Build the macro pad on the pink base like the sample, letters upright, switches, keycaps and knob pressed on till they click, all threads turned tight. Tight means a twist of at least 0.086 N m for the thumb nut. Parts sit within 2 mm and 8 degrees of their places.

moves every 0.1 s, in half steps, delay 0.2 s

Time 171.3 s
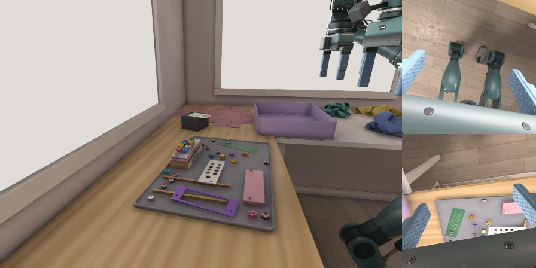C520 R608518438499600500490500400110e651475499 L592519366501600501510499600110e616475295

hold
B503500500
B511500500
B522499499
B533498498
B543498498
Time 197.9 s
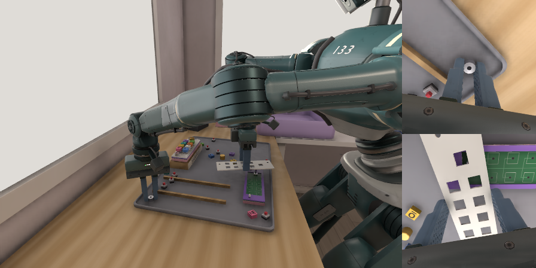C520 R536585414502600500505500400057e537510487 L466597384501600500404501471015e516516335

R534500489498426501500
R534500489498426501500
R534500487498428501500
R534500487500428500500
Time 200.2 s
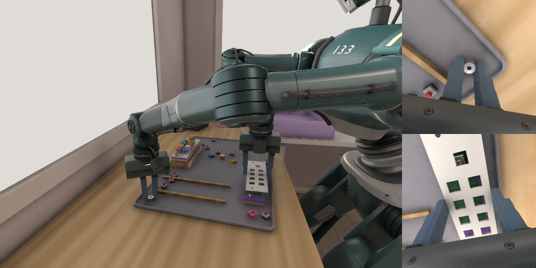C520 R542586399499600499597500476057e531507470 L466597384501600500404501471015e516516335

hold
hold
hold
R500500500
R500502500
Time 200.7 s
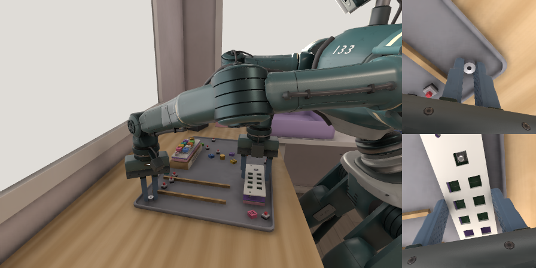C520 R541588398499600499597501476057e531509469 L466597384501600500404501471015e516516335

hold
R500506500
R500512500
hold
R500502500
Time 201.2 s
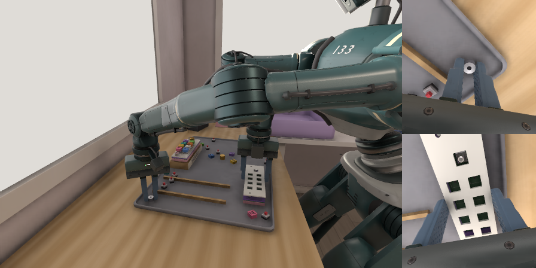C520 R541589398499600499597501476057e531509469 L466597384501600500404501471015e516516335

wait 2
R500500500502502499500
R500502500
R500506500
R500510500
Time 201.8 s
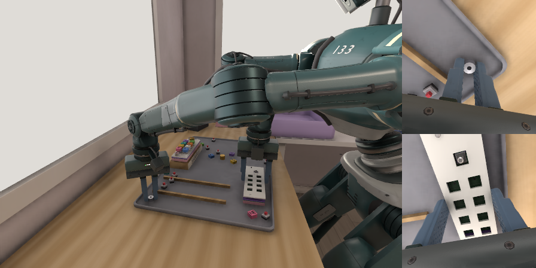C520 R541590398499600500597501476057e531510469 L466597384501600500404501471015e516516335

hold
R500504500
hold
hold
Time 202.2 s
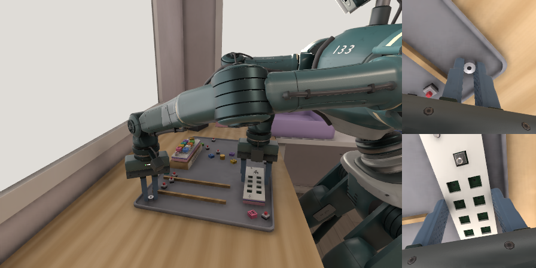C520 R541591398499600500597501475057e531511468 L466597384501600500404501471015e516516335

R501502502496500501500
R499502503494500502500
R498502501
hold
R499500498500500500500
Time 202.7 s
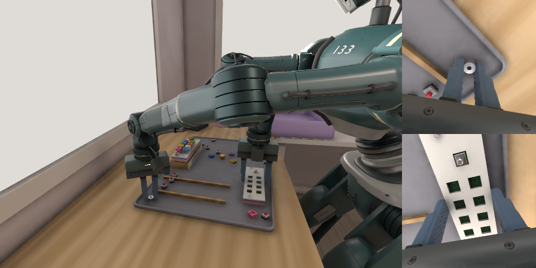C520 R541592398498600498597501476057e531511469 L466597384501600500404501471015e516516335

hold
R501500497
hold
R502500499
hold
R503500501
hold
R501500502
R500502500
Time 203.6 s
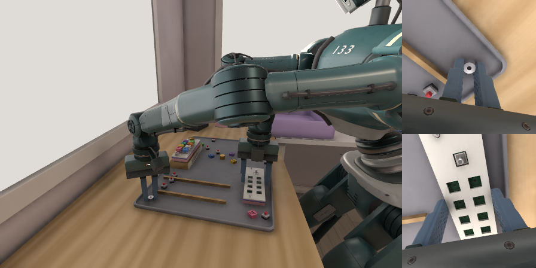C520 R541592398498600498597501476057e531511469 L466597384501600500404501471015e516516335

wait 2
R500502500502500499510
R500502500502500499506
R500498500
R500490500 L500488500
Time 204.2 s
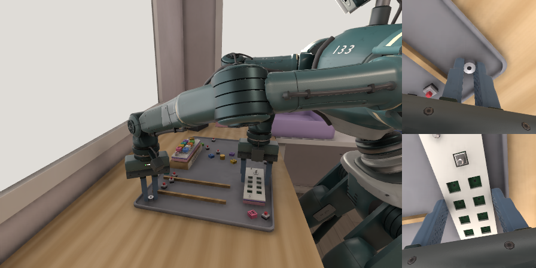C520 R541592398498600498597501476063e531511469 L466597384501600500404501471015e516516335

R500480504500502500500 L504476499500496500500
R506474532500512500500 L525476497500478500500
R513472563500524500463e520472565 L548484497500456500500e504466464
R517482596499538498500e535476594 L573488496500434500500e506458457
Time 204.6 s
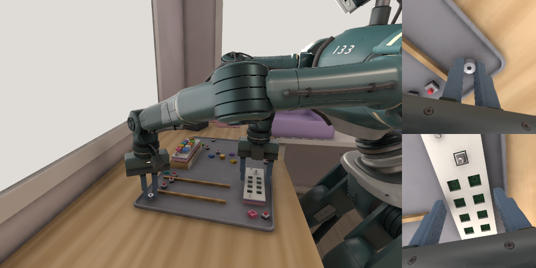C520 R541590399498600498597501475063e531510470 L466595384501600500405501470015e516514334

R515494616500548500500 L592488496500418500500e509460450
R510502620502552499500 L602490494500410500500e510466453
R502502614501552497500 L602488494500408500500e511466462
R492502610501552497500 L600490493499408498500e511466472
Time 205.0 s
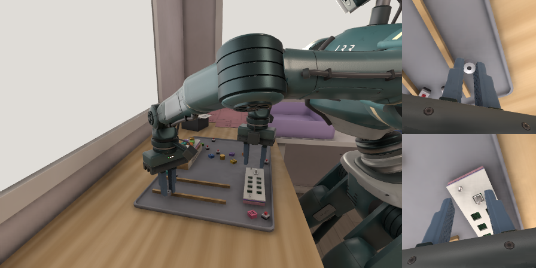C520 R544586418498600498587501450036e539505490 L481591383500600500428500430015e517506324

R481502605502552499500 L600490493499408498500e511472477
R470502598502550499500 L600492495500408500500e509476484
R462502593502550499500 L599492495500408500500
R450504589502552499500 L599492495499408498500
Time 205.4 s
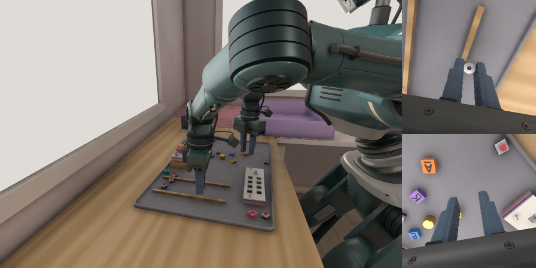C520 R542586443498600499560500420026e557504512 L504589382501600500490500400015e520498317

R443504583502552499500 L596494494499410498500
R432502576500550500500 L579498494498426501500
R422502572500550500500 L559502497500444500500
R414504566502550499500 L532508499499468498500e497502510
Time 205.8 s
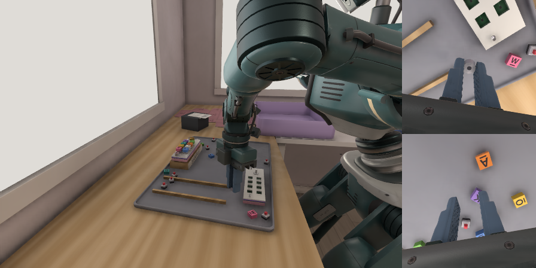C520 R532587463499600500524500403026e571505522 L526587381501600500556500417015e521495315

R405504561502552499500 L510514498
R394502554500552500500e451500471 L500510500
R390504547500550500500
R401510537501540502500 L498500501
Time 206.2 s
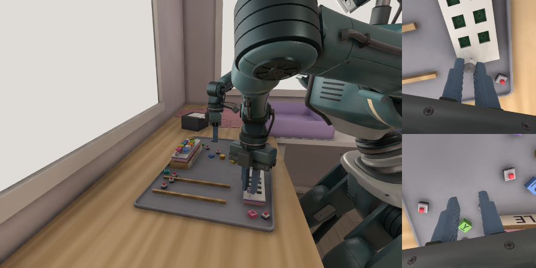C520 R513587478500600500485500401026e569506521 L534588380501600500576499435015e521495316

R424516526501530502500
R458512513501516502500
hold
R500500500500500500500
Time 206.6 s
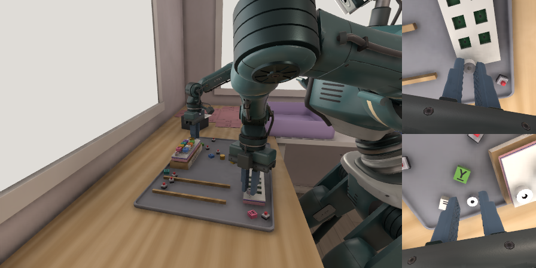C520 R492589486500600499455499411026e558508513 L534589380501600499576499435015e521496316

hold
hold
R499518498
R499534498 L501502497503500501500
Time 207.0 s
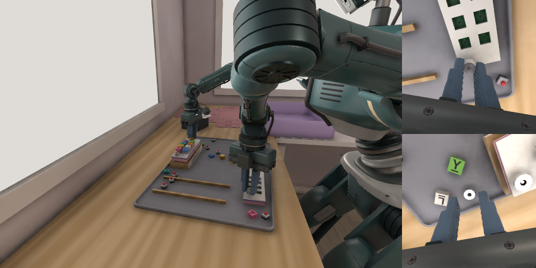C520 R490590487500600499453499412026e557509512 L534589380501600499576499434015e521496316

R500530500
R500514500500500500483 L502502499
L501506502
L500508500
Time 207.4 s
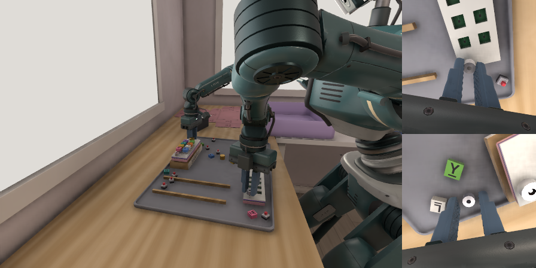C520 R490595486500600499453499412026e556511511 L534589380501600501576500434015e521496315

R500500500 L500508500
L500508500
L500504500500500500490
hold
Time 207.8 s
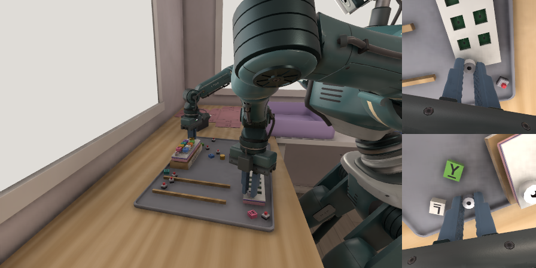C520 R490595486500600499453499412015e555512511 L534591380501600501576500434014e520497316

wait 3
L498500501500550500500
L498500501500600500500e499484509
L498500501500614500500
L500500500500616500500
